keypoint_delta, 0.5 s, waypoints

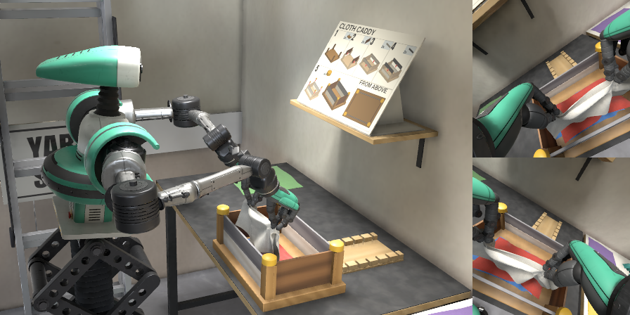R 121 670 1356, -11 98 14, 92 5 39, 0, tips 15 38 125, 25 49 125, 6 49 126, -10 43 56, -22 42 51. L 60 670 1498, 1 99 -12, -93 -3 -38, 0, tips 9 -41 124, 23 -44 124, 6 -57 124, -10 -43 56, -22 -42 51. Base. Camera 1660, 1 34 94, 100 -2 0

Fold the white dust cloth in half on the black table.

R498499499501500502501499502t506543475i492480489m498479486r500500500l500500500 L500498499499500500499500500t507480492i497506497m500508497r500500500l500500500 B500500500
